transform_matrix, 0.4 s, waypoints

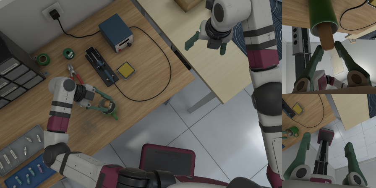R 526 44 413, 0 0 -100, 0 -100 0, 100. L 340 381 151, -8 -73 -68, 99 -10 0, 35. Camera 185 207 1089, 23 3 -97, 14 -99 0
right matrix: 1.000 0.001 0.000 0.526 0.001 -1.000 -0.001 0.044 0.000 0.001 -1.000 0.413; gripper: 0.100
left matrix: 0.071 0.995 -0.076 0.340 0.677 -0.104 -0.728 0.381 -0.732 0.000 -0.681 0.151; gripper: 0.035

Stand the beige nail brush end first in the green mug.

right matrix: 1.000 0.001 0.000 0.526 0.001 -1.000 0.000 0.043 0.000 0.000 -1.000 0.413
left matrix: 0.073 0.995 -0.072 0.340 0.705 -0.102 -0.702 0.382 -0.705 0.001 -0.709 0.113; gripper: 0.027
